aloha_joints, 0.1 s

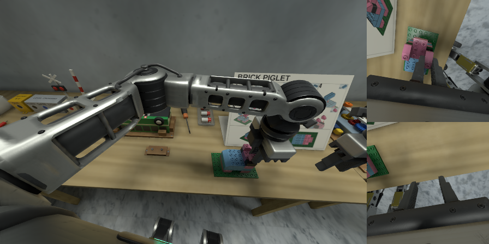R joints 107 83 -109 120 -89 87 26, 350 -360 131, 0 0 -100, 18 -98 0, 46. L joints 84 -12 -88 81 83 -89 13, 345 -161 120, 2 -6 -100, -98 -18 -1, 15. Torso joints 412. Base. Head 12 46. Camera 118 17 465, 67 15 -72, 21 -98 0
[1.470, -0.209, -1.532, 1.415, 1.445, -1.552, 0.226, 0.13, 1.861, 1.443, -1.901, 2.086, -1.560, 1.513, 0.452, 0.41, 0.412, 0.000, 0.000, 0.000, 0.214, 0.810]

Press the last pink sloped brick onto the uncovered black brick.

[1.466, -0.207, -1.535, 1.415, 1.441, -1.549, 0.227, 0.00, 1.861, 1.443, -1.901, 2.086, -1.560, 1.513, 0.452, 0.41, 0.412, 0.000, 0.000, 0.000, 0.214, 0.810]
